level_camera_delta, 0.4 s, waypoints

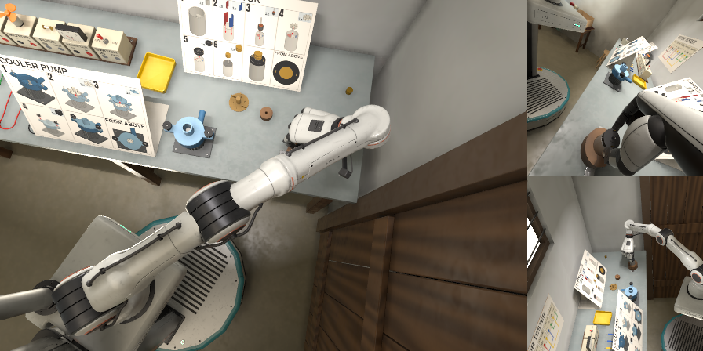R 123 1012 305, 0 100 -1, -94 0 35, 22, tips 22 36 176, 21 95 178, 9 64 90, -14 60 80, -31 59 73. Camera 1114, 1 98 21, 100 -1 0

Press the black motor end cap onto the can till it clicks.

R499504501500502501486t503530491i505468489m500500499r500501499l501499501
